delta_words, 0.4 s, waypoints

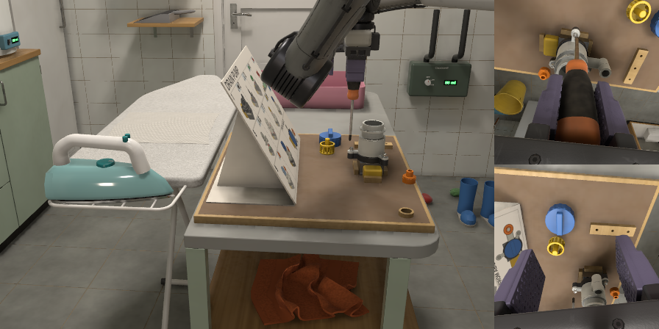R 258 306 1433, 0 100 0, 99 0 14, 70. L 242 269 1201, 0 100 -1, 12 1 99, 29. Base. Camera 523, -1 38 93, 100 1 0

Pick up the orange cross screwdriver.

R right 0 L right 3 down 8 near 2 ccw 10 close 29 B500500500
